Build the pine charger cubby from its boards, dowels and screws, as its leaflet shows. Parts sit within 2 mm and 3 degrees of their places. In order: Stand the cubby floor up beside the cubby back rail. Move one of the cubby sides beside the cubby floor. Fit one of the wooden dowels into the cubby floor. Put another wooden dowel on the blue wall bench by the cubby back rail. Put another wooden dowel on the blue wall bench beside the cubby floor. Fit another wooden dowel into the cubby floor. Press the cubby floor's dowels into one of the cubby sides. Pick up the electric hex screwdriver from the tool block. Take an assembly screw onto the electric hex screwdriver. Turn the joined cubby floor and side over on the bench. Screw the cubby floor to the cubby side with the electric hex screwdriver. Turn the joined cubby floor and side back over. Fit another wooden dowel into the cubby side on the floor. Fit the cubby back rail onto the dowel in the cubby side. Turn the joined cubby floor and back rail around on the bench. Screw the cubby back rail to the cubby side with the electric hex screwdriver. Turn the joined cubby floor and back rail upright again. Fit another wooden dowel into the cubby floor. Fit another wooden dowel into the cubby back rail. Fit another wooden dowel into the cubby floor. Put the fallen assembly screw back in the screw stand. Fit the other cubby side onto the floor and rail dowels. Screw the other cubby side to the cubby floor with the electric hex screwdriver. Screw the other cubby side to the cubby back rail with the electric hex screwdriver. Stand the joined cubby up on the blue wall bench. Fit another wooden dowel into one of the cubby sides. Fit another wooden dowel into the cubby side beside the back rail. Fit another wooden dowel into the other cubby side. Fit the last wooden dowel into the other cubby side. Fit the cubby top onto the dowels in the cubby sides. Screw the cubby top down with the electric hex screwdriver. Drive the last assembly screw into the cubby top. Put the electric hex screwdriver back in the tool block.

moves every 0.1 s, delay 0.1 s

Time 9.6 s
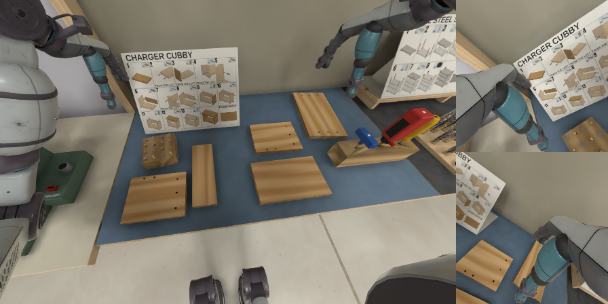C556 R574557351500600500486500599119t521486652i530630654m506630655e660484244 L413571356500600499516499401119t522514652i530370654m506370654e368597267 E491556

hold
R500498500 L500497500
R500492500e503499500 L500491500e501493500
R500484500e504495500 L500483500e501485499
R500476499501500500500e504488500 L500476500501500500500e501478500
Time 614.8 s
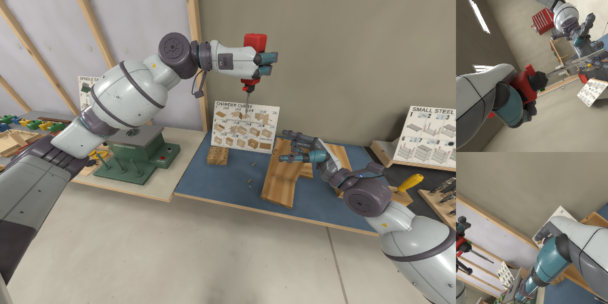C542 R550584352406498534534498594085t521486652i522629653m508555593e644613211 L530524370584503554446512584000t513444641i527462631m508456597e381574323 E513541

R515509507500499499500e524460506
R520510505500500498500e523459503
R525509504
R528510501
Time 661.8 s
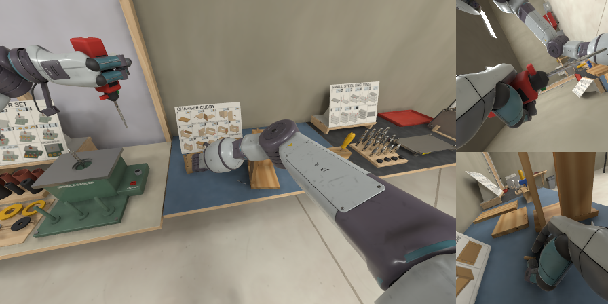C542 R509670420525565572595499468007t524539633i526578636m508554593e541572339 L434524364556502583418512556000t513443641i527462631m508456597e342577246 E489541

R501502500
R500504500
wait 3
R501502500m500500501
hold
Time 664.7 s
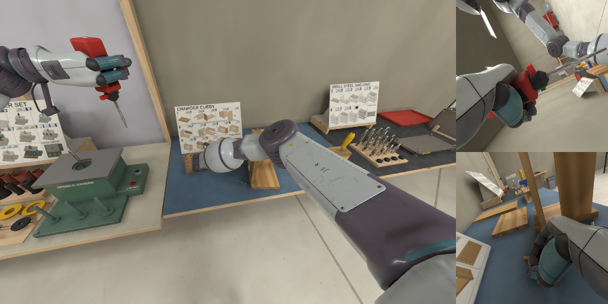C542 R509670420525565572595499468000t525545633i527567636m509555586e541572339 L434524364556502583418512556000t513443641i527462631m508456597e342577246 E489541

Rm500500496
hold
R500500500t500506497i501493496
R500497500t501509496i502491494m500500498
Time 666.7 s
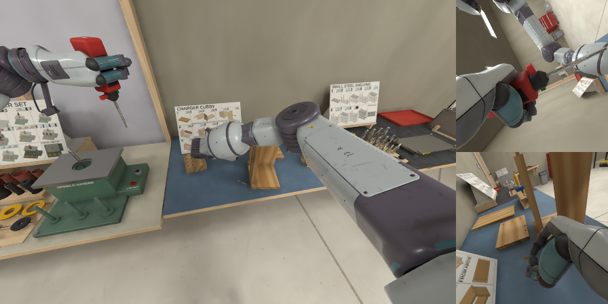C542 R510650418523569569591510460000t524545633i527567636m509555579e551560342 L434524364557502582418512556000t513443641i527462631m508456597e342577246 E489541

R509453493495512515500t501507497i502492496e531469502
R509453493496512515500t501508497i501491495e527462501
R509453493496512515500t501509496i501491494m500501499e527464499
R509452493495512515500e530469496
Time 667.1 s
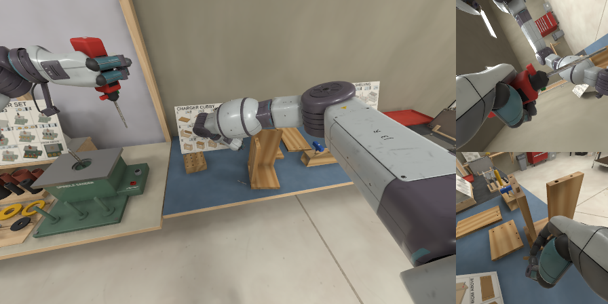C542 R513631415518576562579526445000t524545634i527567636m509555579e564546343 L434525364557502582418512556000t513443641i527462631m508456597e342577246 E489541

R509453492495512515500
R510453492495512515500
R509454492495512515500
R510453493495512515500e529483492
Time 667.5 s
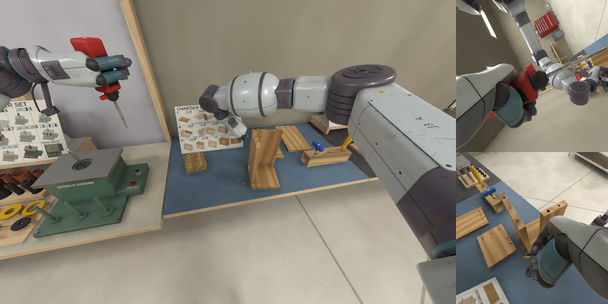C542 R516612411511583555562537431000t524545634i527567636m509556578e577536341 L434524364557502582418512556000t513443641i527462631m508456597e342577246 E489541

R509454493495512515500e528484491
R509453492496512515500e527485491
R509455491496512515500e526488491
R510460492496512516500
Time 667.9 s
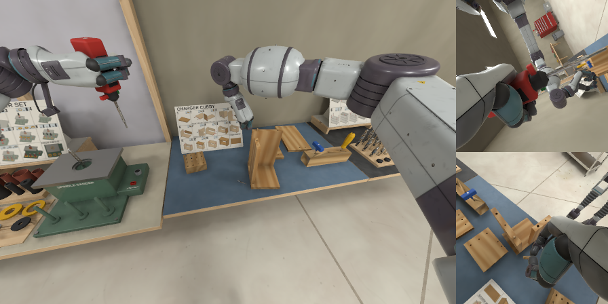C542 R519594408502587550541545420000t524545634i527567636m509556578e588530338 L434525364557502582418512556000t513443641i527462631m508456597e342577246 E489541

R510467493495512516500
R510478493495512516500
R509486492495512515500
R510493492495512515500
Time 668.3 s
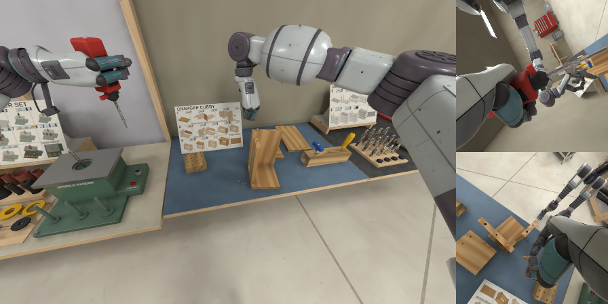C542 R522581405491588546516547413000t524545634i527567636m509556578e599528333 L434524364557502582418512556000t513443641i527462631m508456597e342577246 E489541

R510496492496512516500e530509487
R510499492496512516500e530510486
R510501491496511516500
R509503491496511516500e529521485
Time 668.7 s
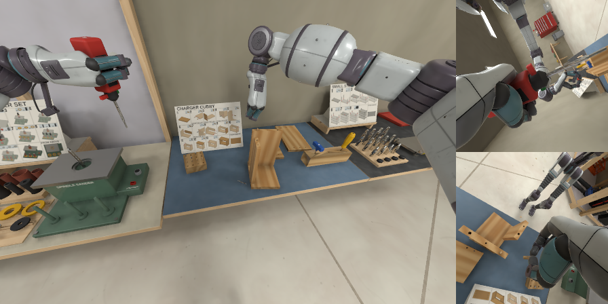C542 R525580401481588544491543410000t524545634i527567636m509556578e610531328 L434524363557502582418512556000t513443641i527462631m508456597e342577246 E489541

R509506491496512516500
R510507492496512516500
R510506492496511516500
R510507491496511516500
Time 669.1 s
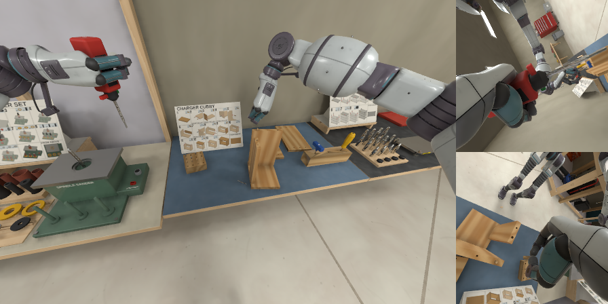C542 R528581398469584544468534412000t524545634i527567636m509556578e622539322 L434524363556502582418512556000t513443641i527462631m508456597e342577246 E489541

R509507491496511516500
R509508491496512516500
R509508491496512516500
R509509490496511516500e527513473
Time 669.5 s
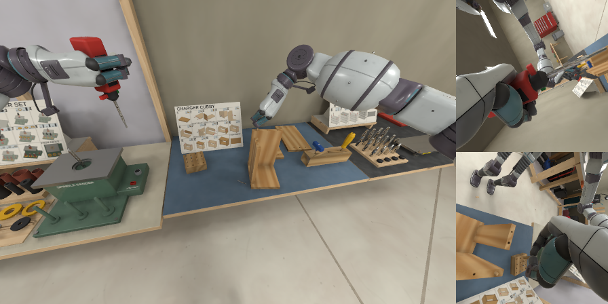C542 R531584394459579546447521418000t524545634i527567636m509556578e633546313 L434524363557502582418512556000t513443641i527462631m508456597e342577246 E489541

R509509491496511516500e526512472
R508510491496511516500e524512473
R508513491496511515500
R506519493497509512500
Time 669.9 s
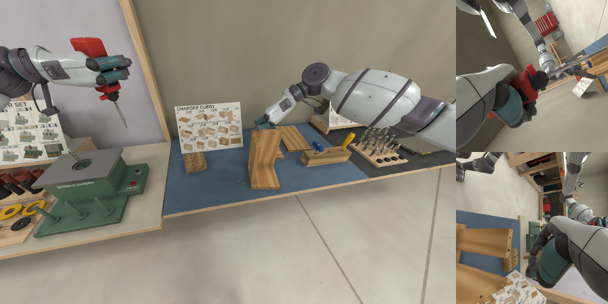C542 R534588391451572549432504427000t524545634i527567636m509556578e643551302 L434524364557503582418512556000t513443641i527462631m508456597e342577246 E489541

R504523496499505508500
R502518498
Rt501507497i501493496
R499500500500500500500t501506497i501494496
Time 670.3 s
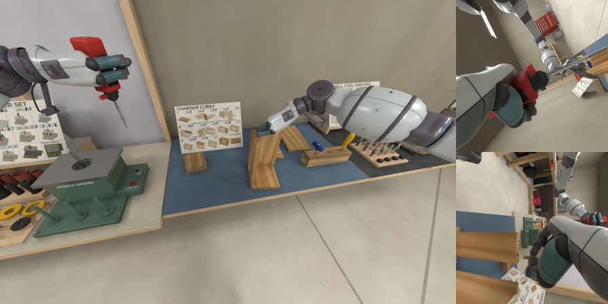C542 R536594389448568551427496432000t524545634i527567636m509556578e648556295 L434524363556503582418512556000t513443641i527462631m508456597e342577246 E489541

Rt501504498i501495497
Rm500499501
R500501499
R496504499499500497500
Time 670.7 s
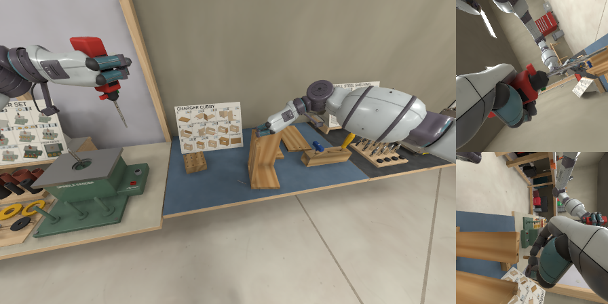C542 R536594390448568551427496432000t525545634i527567636m509556579e648556296 L434524363556502582418512556000t513443641i527462631m508456597e342577246 E489541

R493508498498500493500
R492508498498500494500t501505498
R495508499498500496500
R499504500
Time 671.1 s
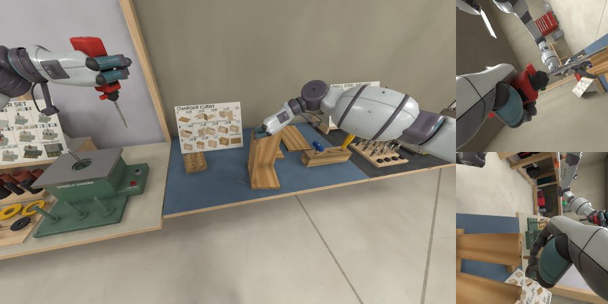C542 R533598389453573550427499432000t525545634i527567636m509555579e647556298 L434524364556502583418512556000t513443641i527462631m508456597e342577246 E489541

R501501500
hold
hold
R500501500
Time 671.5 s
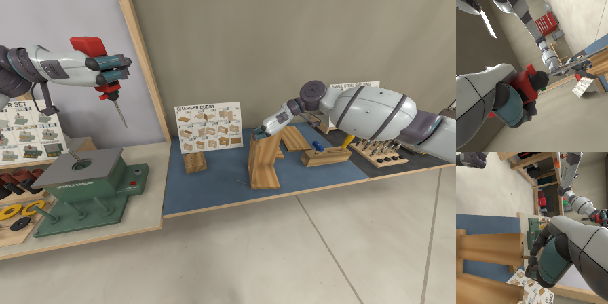C542 R533598389453574549427499432000t525545634i527567636m509555579e646556299 L434524363556502582418512556000t513443641i527462631m508456597e342577246 E489541

R500503500
R500504500
R501503500
R501503500
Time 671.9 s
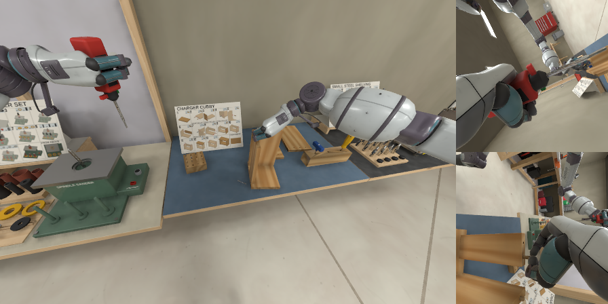C542 R533600389453574549427499432000t525545634i527567636m509555579e646556299 L434524363556502582418512556000t513443641i527462631m508456597e342577246 E489541

R500503500e500497500
R500504500
R500504500
hold
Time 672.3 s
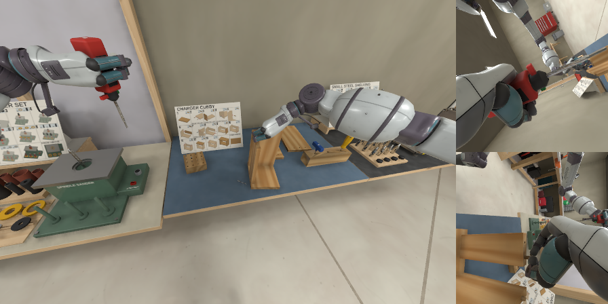C542 R534601389453574549427499432000t525545634i527567636m509555579e646556299 L434525364556502583418512556000t513443641i527462631m508456597e342577246 E489541

R500503500
Rt501506497i501494496
Rt501507497i501493496
Rt501506497i501494497
Rt500502499i500498499
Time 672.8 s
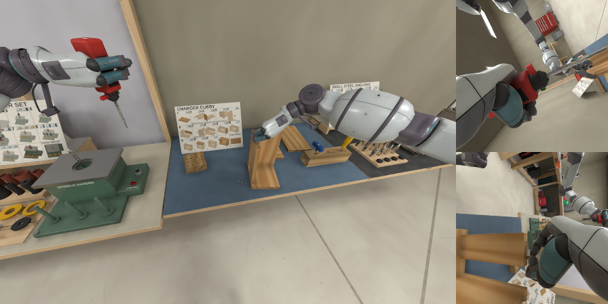C542 R534601389453574549427499432000t524545633i527567636m509555579e646556299 L434525364556502583418512556000t513443641i527462631m508456597e342577246 E489541

Rt500499500i500501500
hold
Rt501498500i500501500
Rt500498500i500502500
Rt500496500i499504500
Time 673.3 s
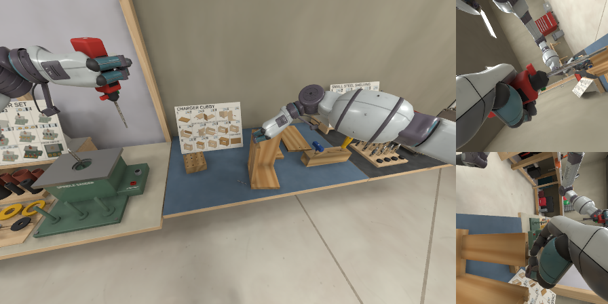C542 R534602389453574549427499432000t524544633i527568636m509555579e646556299 L434525364556502582418512556000t513443641i527462631m508456597e342577246 E489541

Rt500494500i499509500m500499506
Rt500496500m500500507
Rt500499500i500504499m500500507
Rm500500507
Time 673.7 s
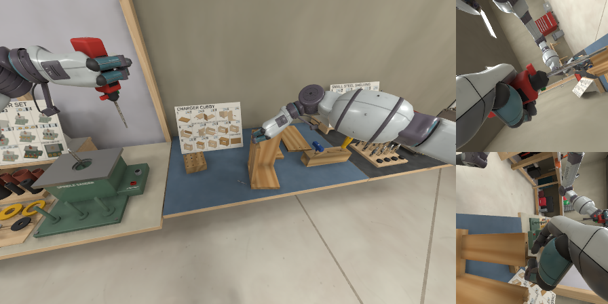C542 R533602389453574549427499432006t525539633i526575636m509554584e646556299 L434525364556502582418512556000t513443641i527462631m508456597e342577246 E489541

Rm500499506
Rm500500505
hold
hold
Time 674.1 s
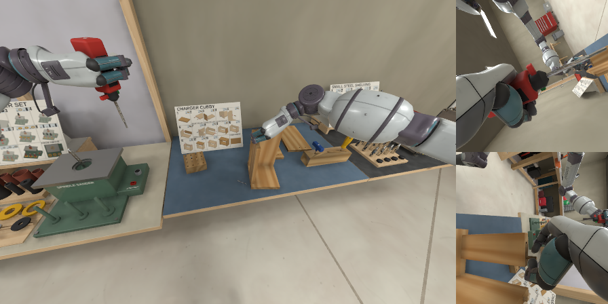C542 R533602389453574549427499432005t524540633i527576635m509554592e646556299 L434525364556502583418512556000t513443641i527462631m508456597e342577246 E489541

hold
R500499500
R500496500
R500493500
R500491499499502499500
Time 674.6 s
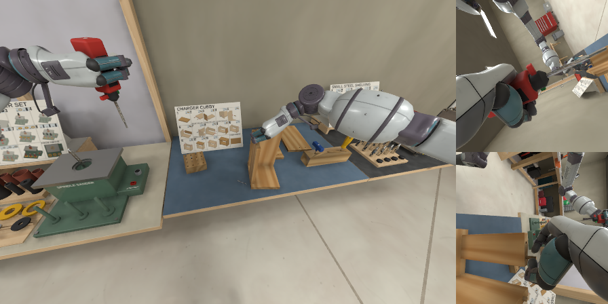C542 R533601389453574549427499432005t524540633i527576635m509555593e646556299 L434525364556502583418512556000t513443641i527462631m508456597e342577246 E489541

R500491499497504498500
R499494500493508496500
R499497501489511495500
R498498501487513494500
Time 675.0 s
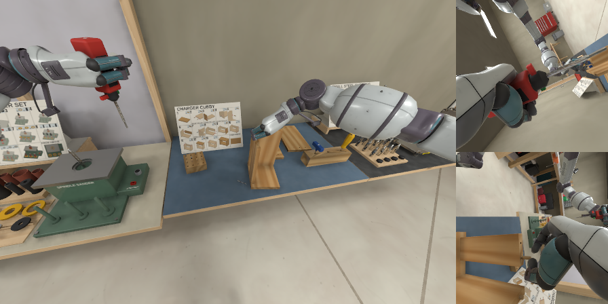C542 R534598389458577548423498436005t524540633i527576635m509555593e646554299 L434525364556502582418512556000t513443641i527462631m508456597e342577246 E489541

R499499501487513494500
R499499501487513494500
R499499502487513494500e492489510
R499499502487513494500
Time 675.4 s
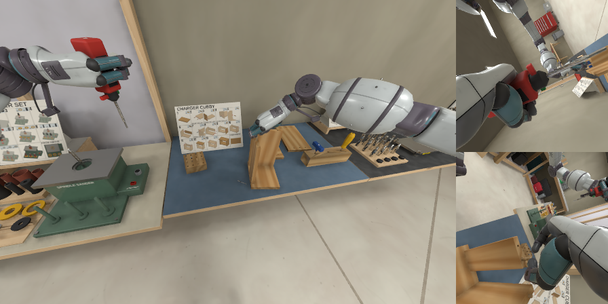C542 R534598389473588539412494452005t524540633i527576635m509555593e643552302 L434525364556502583418512556000t513443641i527462631m508456597e342577246 E489541

R499499502487513494500
R499500502487513494500
R499500502487513493500
R499500502487513493500
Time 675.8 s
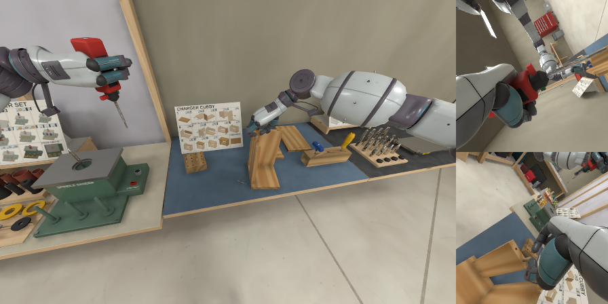C542 R534598390486596525405494470005t524540633i527576635m509555593e640548307 L434525364556502583418512556000t513443641i527462631m508456597e342577246 E489541

R500499502487513494500
R500500502487513494500e490490510
R500501502488512494500
R499499502493508496500
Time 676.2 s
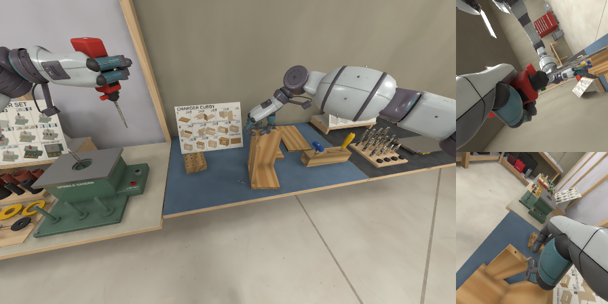C542 R534599389498600508401498489005t524540633i527576635m509555593e635545311 L434525364556502583418512556000t513443641i527462631m508456597e342577246 E489541

R499500500
hold
R501500499500500500500
Rt500502500i500499500
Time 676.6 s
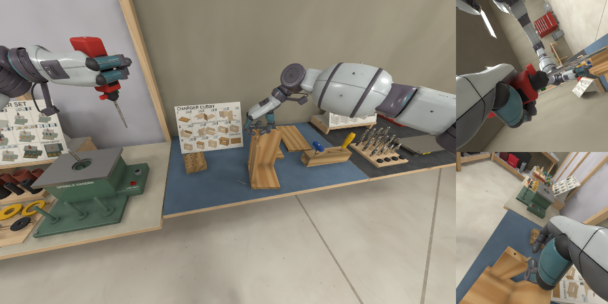C542 R534598390501600501400501496005t524540633i527576635m509555593e634543312 L434524364556502583418512556000t513443641i527462631m508456597e342577246 E489541

Rt500505500i500495500
hold
Rt500504500i501495500
Rt500503500i501495500
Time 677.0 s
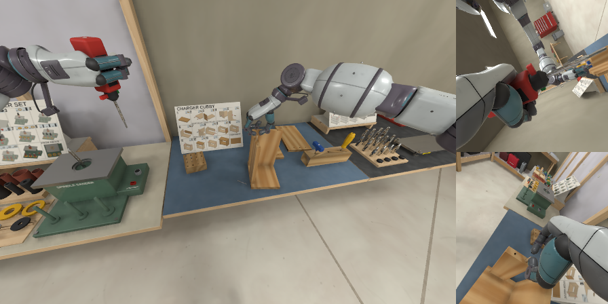C542 R534598389501600501400501496000t524543633i527572635m509555593e634543312 L434524364556502583418512556000t513443641i527462631m508456597e342577246 E489541

Rt500503500i501495500
Rt500503500i500495500
Rt500504500
R500501500t500504500
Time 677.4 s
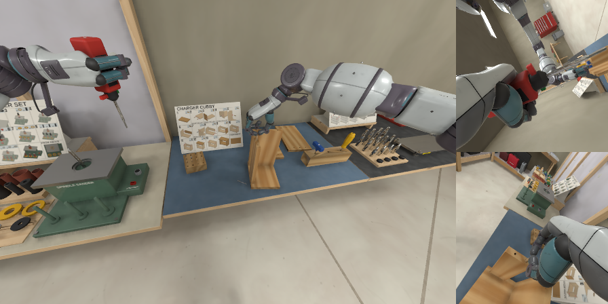C542 R534598390501600501400501496000t524547633i528567635m509555593e634543312 L434524364556502582418512556000t513443641i527462631m508456597e342577246 E489541

R500504500t500502499i500498499
R500507500499500501500t500504498i501495498m500499496
R500511500t500501499i501497499
R500517500t501509495i502490495m500500496
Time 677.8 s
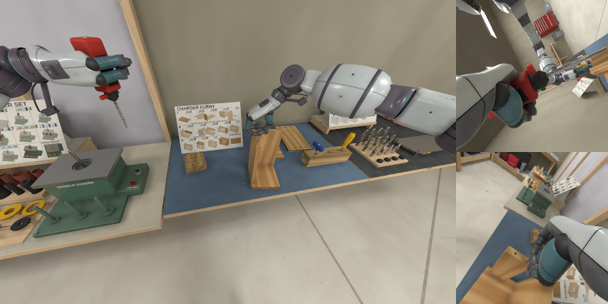C542 R534599390501600501400501496000t524549633i528565635m509554592e634544313 L434524364556502583418512556000t513443641i527462631m508456597e342577246 E489541

R500521500t503517490i504483490m500500496
R501525500t504522487i504480486m500500496
R501528501i504480488m500500496
R501530501i504481488m500500496e500507500
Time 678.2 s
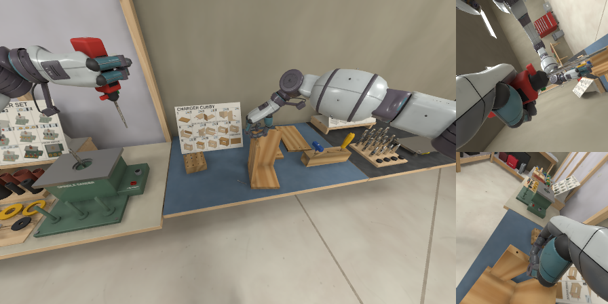C541 R533603390500600501400500497000t524549631i528564633m509554586e633546314 L434524364556502583418512556000t513443641i527462631m508456597e342577247 E489541

R501528501i504481489m500500496
Rt504521489m500500496
Rm500501497
Rm500501498
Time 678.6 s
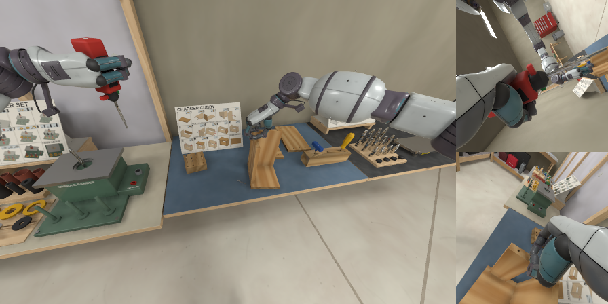C541 R533604391500600501400500497000t524549630i529563632m509554581e633546314 L434524364556502583418512556000t513443641i527462631m508456597e342577248 E489541

Rm500501498
Rm500501499
R502523501t500496503i498508503m500499510
R502512501t500492503i498512503
R500499501t500491503i498513504
